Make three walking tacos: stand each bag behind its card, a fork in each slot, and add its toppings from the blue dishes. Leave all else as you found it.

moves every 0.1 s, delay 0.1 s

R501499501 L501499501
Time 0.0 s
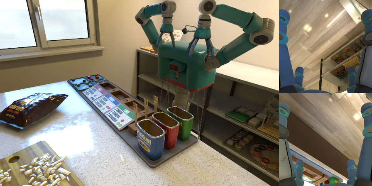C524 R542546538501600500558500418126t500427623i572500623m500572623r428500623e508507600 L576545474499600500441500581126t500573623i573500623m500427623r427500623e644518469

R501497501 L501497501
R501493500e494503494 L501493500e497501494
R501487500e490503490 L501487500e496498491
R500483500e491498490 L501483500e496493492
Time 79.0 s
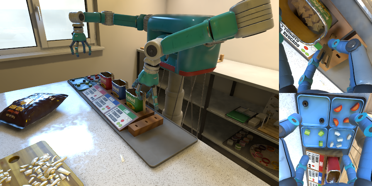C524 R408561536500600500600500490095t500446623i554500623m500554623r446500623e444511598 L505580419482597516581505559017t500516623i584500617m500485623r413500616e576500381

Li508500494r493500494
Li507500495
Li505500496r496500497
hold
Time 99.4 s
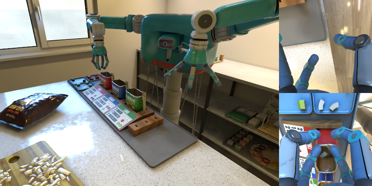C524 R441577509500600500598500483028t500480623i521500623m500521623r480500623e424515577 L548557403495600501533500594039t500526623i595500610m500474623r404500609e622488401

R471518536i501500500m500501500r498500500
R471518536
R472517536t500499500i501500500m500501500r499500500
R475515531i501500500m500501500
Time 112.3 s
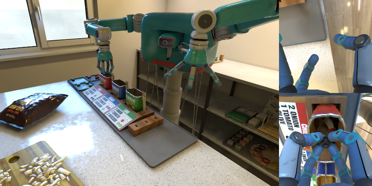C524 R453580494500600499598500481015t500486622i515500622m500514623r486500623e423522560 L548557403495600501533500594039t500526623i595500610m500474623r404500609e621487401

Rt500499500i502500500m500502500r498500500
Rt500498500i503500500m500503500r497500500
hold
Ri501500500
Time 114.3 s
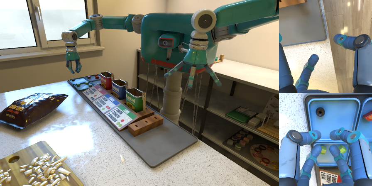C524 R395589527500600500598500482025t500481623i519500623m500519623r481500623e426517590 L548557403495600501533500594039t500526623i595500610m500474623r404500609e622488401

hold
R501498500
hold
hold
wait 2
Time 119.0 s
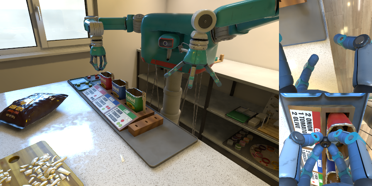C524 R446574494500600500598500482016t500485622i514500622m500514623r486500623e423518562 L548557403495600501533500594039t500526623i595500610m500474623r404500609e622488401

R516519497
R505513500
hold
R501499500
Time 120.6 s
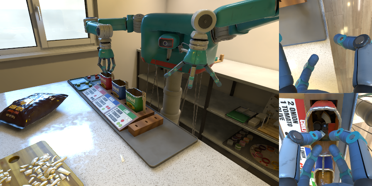C524 R455575495500600500598500482023t500482623i517500623m500518623r482500623e423519560 L548557403495600501533500594039t500526623i595500610m500474623r404500609e622488401

R495508551
R490515549i502500500m500501500r498500500
R484522543m500501500
R481527537t500499500m500501500
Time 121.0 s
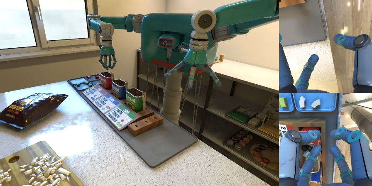C524 R453577515500600500598500482026t500480623i520500623m500520623r480500623e424516581 L548557403495600501533500594039t500526623i595500610m500474623r404500609e622488401

R481526530
R484521523
R491511513
hold
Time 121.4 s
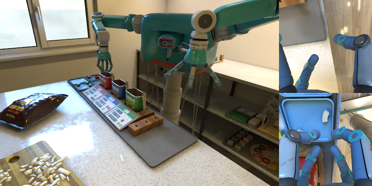C524 R445589529500600500598500482028t500479623i521500623m500520623r479500623e429514596 L548557403495600501533500594039t500526623i595500610m500474623r404500609e622488401

hold
hold
R497514504500501500500
R494528508
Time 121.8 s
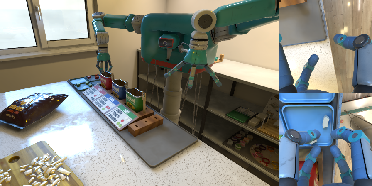C524 R444590530500600500598500482028t500479623i521500623m500521623r479500623e429514597 L548557403495600501533500594039t500526623i595500610m500474623r404500609e622488401

R495529507
R498521503
R500511501
R500504500499500500500
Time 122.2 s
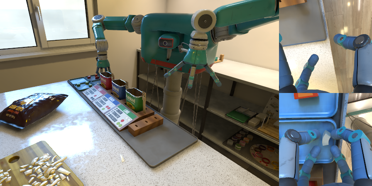C524 R442602532500600500598500482028t500479623i521500623m500521623r479500623e429519597 L548557403495600501533500594039t500526623i595500610m500474623r404500609e622488401

R498502499
R497502498
R497503498
R498503499i500500501
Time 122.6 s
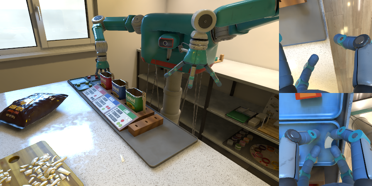C524 R441603531500600500598500482028t500479623i520500622m500520623r479500623e429520597 L548557403495600501533500594039t500526623i595500610m500474623r404500609e622488401

hold
hold
Rt500503500i496500500m500496500r504500500
Rt500510500i495500500m500490500r510500500
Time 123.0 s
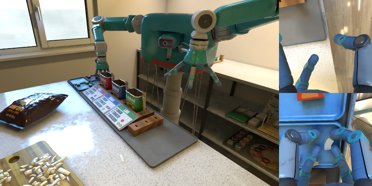C524 R441604531500600500598500482028t500479623i520500623m500520623r479500623e429521597 L548557403495600501533500594039t500526623i595500610m500474623r404500609e622488401

Ri495500500m500495500
Rt500504500i495500500m500495500r505500500
Ri497500499m500497499r503500499
Rt500502498i492500496m500492496r508500496
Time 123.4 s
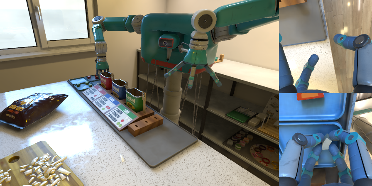C524 R441604531500600500598500482015t500488623i517500624m500515624r485500624e429521597 L548557403495600501533500594039t500526623i595500610m500474623r404500609e622488401

Rr508500496
hold
hold
R500483499
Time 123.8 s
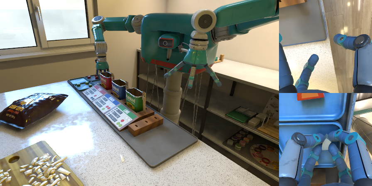C524 R441604531500600500598500482012t500489622i515500623m500514623r485500624e429521597 L548557403495600501533500594039t500526623i595500610m500474623r404500609e622488401

R498468496
R492463483
R487465469e492493477 Le500499500
R484468460
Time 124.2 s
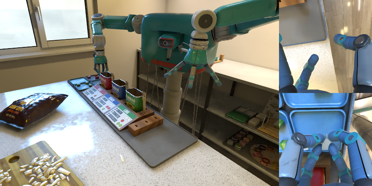C524 R438592526500600499598500481012t500489622i515500623m500514623r485500624e429517596 L548557404495600501533500594039t500526623i595500610m500474623r404500609e622488401

R485471456501500500500
R492473454
R500475453
R510479453
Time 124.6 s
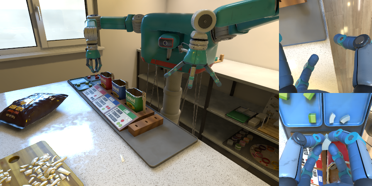C524 R433580506501600500598500481012t500489622i515500623m500514623r485500624e424517580 L548557403495600501533500594039t500526623i595500610m500474623r404500609e621488401

R518483453
R525486455
R530489457t500501500
R534490459499499501500
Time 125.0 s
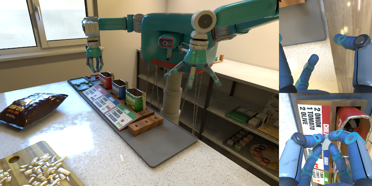C524 R441573486500600500598500482012t500489622i515500623m500514623r485500624e423519558 L548557403495600501533500594039t500526623i595500610m500474623r404500609e621488401

R537491461e512498453
R541492467e514498457
R545495472t500501499e516500460
R547503479e517504464
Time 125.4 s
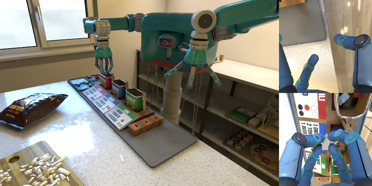C524 R458570469500600500598500482013t500488622i515500623m500514623r485500624e428519538 L548557403495600501533500594039t500526623i595500610m500474623r404500609e621487401

R545511486
R530520492
R513524497500500499500
R503516500
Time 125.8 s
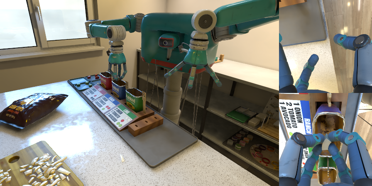C524 R474577463499600500598501482013t500488622i515500623m500514623r485500624e435522525 L548557403495600501533500594039t500526623i595500610m500474623r404500609e621487401

R501505501500500500500
hold
hold
hold
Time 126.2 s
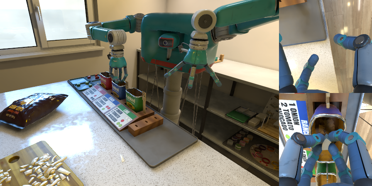C524 R474580463500600500598500482013t500488622i515500623m500514623r485500624e435525524 L548557403495600501533500594039t500526623i595500610m500474623r404500609e621487401

hold
R500498501
R499498501
hold
R500499501
hold
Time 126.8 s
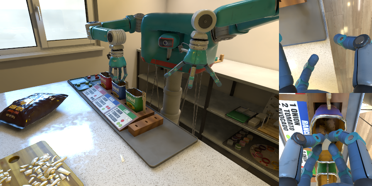C524 R473580463500600500598500482013t500488622i515500623m500514623r485500624e435525524 L548557403495600501533500594039t500526623i595500610m500474623r404500609e621487401

hold
Ri497500499m500497499r504500498
Rt500499500i499500500m500499500r501500500
Rt500498500i502500500m500501500r499500500
Rt500497500i503500500m500503500r497500500
Rt500497500
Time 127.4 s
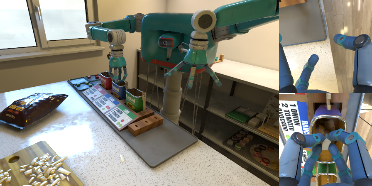C524 R473580463500600500598500482015t500487622i516500623m500515624r484500624e435525524 L548557403495600501533500594039t500526623i595500610m500474623r404500609e621487401

Ri502500500r498500500
Rt500498501m500502500r498500500
Rt500498501
R501491503500497500500t500497501
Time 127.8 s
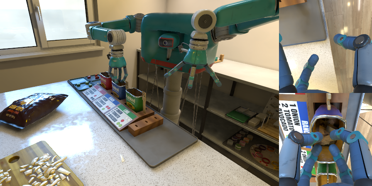C524 R473580463500600500598500482020t500485622i519500623m500518623r482500624e435525524 L548557403495600501533500594039t500526623i595500610m500474623r404500609e621487401

R501478506500493500500
R501473517500489500500t500498501m500501500
R502478534500486500500r500500499
R500488546500484500500t500498500i501500500m500501500r499500499
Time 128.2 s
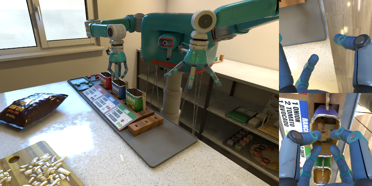C524 R474573466500600500600500492024t500482623i519500623m500519623r481500624e433521527 L548557403495600501533500594039t500526623i595500610m500474623r404500609e621487401

R496497550500484500500m500501500
R490503550500484500500m500501500
R483506548500485500500t500499500i501500500m500501500
R478508545501485500500t500499500i501500500m500501500r499500500
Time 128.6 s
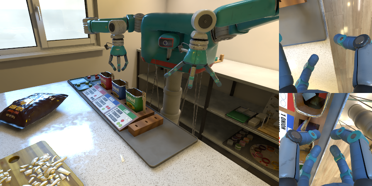C524 R472571487500600500599500516027t500480623i520500623m500520623r480500623e426520543 L548557403495600501533500594039t500526623i595500610m500474623r404500609e621488401

R474509543501485500500i501500500m500501500
R472510541500486500500t500499500i502500500m500502500r498500500
R471511540500486500500m500501500
R470511539500485500500t500499500m500501500
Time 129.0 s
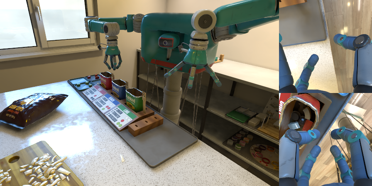C524 R461575506500600500593500537029t500479623i521500623m500521623r479500623e423518568 L548557403495600501533500594039t500526623i595500610m500474623r404500609e621488401

R470512539500485500500m500501500
R469513538500486501500t500499500i501500500r499500500
R469514537500486501500t500499500m500501500
R469514536500486500500t500499500i501500500m500501500r499500500
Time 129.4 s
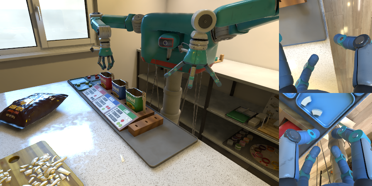C524 R447581523500600500583500556031t500478623i522500623m500522623r478500623e427513592 L548557403495600501533500594039t500526623i595500610m500474623r404500609e621488401

R468514536500487500500t500499500m500501500
R470513534500488500500t500499500i501500500m500501500r499500500
R475511529500489500500
R483507520500492500500
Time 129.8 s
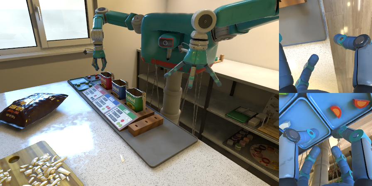C524 R434588539500600500570500571033t500477623i523500623m500523623r477500623e435506606 L548557403495600501533500594039t500526623i595500610m500474623r404500609e621487401

R493503509
hold
hold
hold
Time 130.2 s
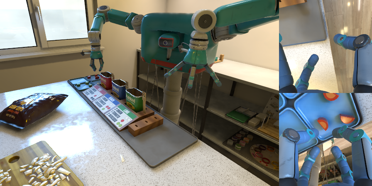C524 R429590544500600500565500576034t500476623i524500623m500523623r477500623e437504609 L548557403495600501533500594039t500526623i595500610m500474623r404500609e621487401

hold
hold
R501499499
hold
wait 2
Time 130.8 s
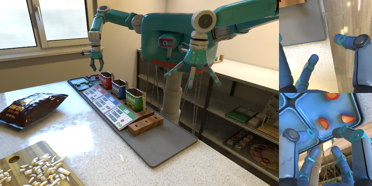C524 R430590544500600500565500576034t500476623i524500623m500523623r477500623e437504609 L548557403495600501533500594039t500526623i595500610m500474623r404500609e621487401

R498510500 Le501504501
R495522499
R494526498
R495523498500499501500
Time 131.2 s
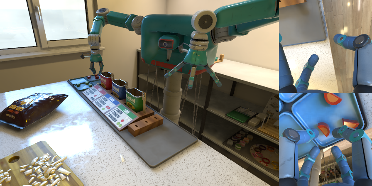C524 R428596544501600500565500576034t500476623i524500623m500523623r476500623e436508608 L548557403495600501533500594039t500526623i595500610m500474623r404500609e622489401

R498519500
R500513501
R501506501
hold
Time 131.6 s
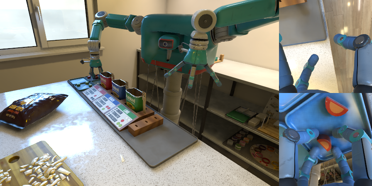C524 R427604543500600500564500577034t500476623i524500623m500523623r477500623e433514606 L548557403495600501533500594039t500526623i595500610m500474623r404500609e622488401

hold
Rt500504500i495500500m500495500r503500501
Rt500512500i488500500m500489500r511500501
Rt500508500i492500499m500493499r507500500
R500499500t500504498i493500497m500493497r507500497
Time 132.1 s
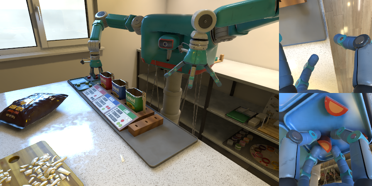C524 R427604543500600500564500577024t500482624i518500624m500519624r482500624e433514606 L548557403495600501533500594039t500526623i595500610m500474623r404500609e622488401

Rt500502497i496500497m500492496
Rt500501498i499500499m500494497r500500498
Ri501500500m500496498
Rr499500500
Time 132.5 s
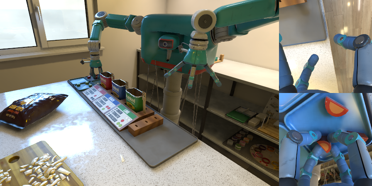C524 R427604543500600500564500577023t500481623i513500621m500518623r486500621e433514606 L548557403495600501533500594039t500526623i595500610m500474623r404500609e622488401

Rt500503499m500497499
R500496500500501500500
R500483499500504500500
R501470495500508500500
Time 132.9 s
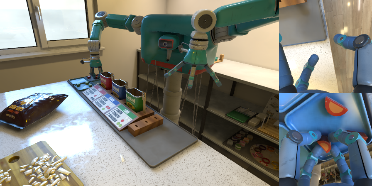C524 R427603543500600500565500576023t500482623i514500621m500518623r485500621e433514606 L548557403495600501533500594039t500526623i595500610m500474623r404500609e622488401

R502466481500511500500
R502468466500513500500
R502472456500514500500
R502476452500513500500
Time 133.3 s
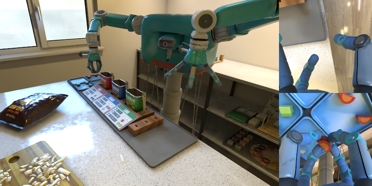C524 R428589533500600500577500563023t500482623i514500621m500518623r485500621e432511603 L548557403495600501533500594039t500526623i595500610m500474623r404500609e622488401

R504477452500513500500
R506478452500513500500
R510479453500513500500e489507454
R514481453500514500500e492504452
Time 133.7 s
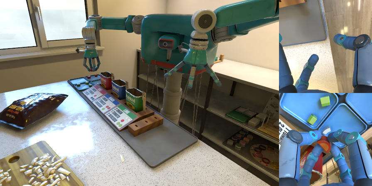C524 R429580511500600500588500547023t500482623i514500621m500518623r485500621e425518585 L548557403495600501533500594039t500526623i595500610m500474623r404500609e622488401

R519483454500514500500
R524485455500514500500
R528487457499513500500
R530489458499513500500
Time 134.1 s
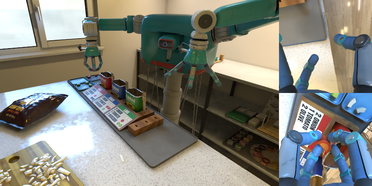C524 R438573491500600501596500527023t500482623i514500621m500518623r485500621e423519564 L548557403495600501533500594039t500526623i595500610m500474623r404500609e622489401

R533490460500514500500
R537491463500514500500
R541493470499514500500
R546496476499514500500
